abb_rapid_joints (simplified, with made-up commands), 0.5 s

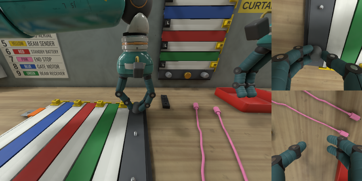R joints 74 80 -55 126 -86 91 -118, 373 -257 965, 0 0 -100, 100 3 0, 40, tips 0 -30 146, 12 28 147, -12 28 147. L joints 83 29 -62 92 -103 96 169, 446 -1 901, -1 -1 -100, -3 100 -1, 14, tips 0 16 145, 12 -15 147, -12 -15 147. Torso joints 470. Base. Head 0 24. Camera 200 0 1056, 91 0 -41, 0 -100 0
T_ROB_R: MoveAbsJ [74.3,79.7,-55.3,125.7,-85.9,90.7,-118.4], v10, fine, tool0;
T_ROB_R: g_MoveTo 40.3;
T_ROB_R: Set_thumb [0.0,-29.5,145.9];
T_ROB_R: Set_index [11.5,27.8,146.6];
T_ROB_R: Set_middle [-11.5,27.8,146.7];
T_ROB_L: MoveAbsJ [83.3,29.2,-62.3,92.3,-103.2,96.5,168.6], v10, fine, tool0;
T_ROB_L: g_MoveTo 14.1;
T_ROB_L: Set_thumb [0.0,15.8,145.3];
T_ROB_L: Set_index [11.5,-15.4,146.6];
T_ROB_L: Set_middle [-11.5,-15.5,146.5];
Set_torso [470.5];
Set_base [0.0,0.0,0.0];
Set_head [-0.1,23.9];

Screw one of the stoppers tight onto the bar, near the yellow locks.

T_ROB_R: g_MoveTo 40.4;
T_ROB_R: Set_thumb [0.0,-29.2,145.9];
T_ROB_R: Set_index [11.5,27.9,146.6];
T_ROB_R: Set_middle [-11.5,28.0,146.6];
T_ROB_L: MoveAbsJ [85.3,29.9,-65.3,91.8,-101.4,94.0,127.7], v30, fine, tool0;
T_ROB_L: g_MoveTo 0.0;
T_ROB_L: Set_thumb [0.0,6.2,141.8];
T_ROB_L: Set_index [11.5,-7.4,143.6];
T_ROB_L: Set_middle [-11.5,-8.1,143.9];
Set_head [-0.3,23.9];
